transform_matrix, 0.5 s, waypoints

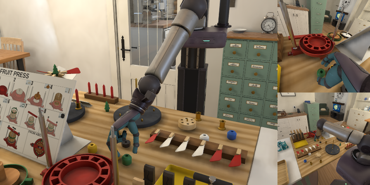R 777 -101 50, 35 23 -91, 54 -84 0, 43, tips 15 18 124, 24 75 126, 6 76 125, -10 40 66, -21 39 60. Base. Camera 1442 183 537, -88 -31 -36, -32 95 -3
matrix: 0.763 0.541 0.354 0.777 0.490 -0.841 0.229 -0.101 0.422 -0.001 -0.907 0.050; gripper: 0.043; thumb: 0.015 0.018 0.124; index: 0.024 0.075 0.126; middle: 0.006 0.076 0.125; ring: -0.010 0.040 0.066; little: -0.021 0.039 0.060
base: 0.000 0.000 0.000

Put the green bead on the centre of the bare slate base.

matrix: 0.763 0.540 0.355 0.777 0.490 -0.841 0.228 -0.102 0.422 -0.001 -0.907 0.021; gripper: 0.037; thumb: 0.014 0.021 0.124; index: 0.024 0.071 0.125; middle: 0.007 0.073 0.125; little: -0.021 0.039 0.059
